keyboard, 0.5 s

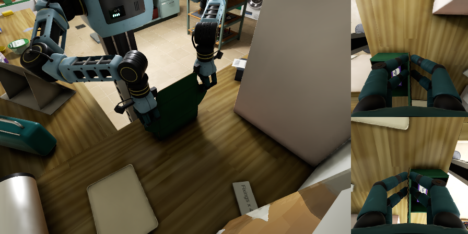R -127 489 405, 2 100 -2, -62 3 78, 0, tips 19 -8 128, 19 6 128, -19 6 128, -19 -8 129. L 86 490 574, 2 100 -2, 62 -3 -78, 2, tips 18 9 130, 19 -9 129, -19 -9 130, -19 10 129. Base. Camera 656, -5 76 65, 100 6 0

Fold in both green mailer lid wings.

R> a1 w2 e5 L> a2 w2 q5 x2 thumb 0 -13 -5 index 0 18 -9 middle 0 19 -11 ring 0 -18 -9
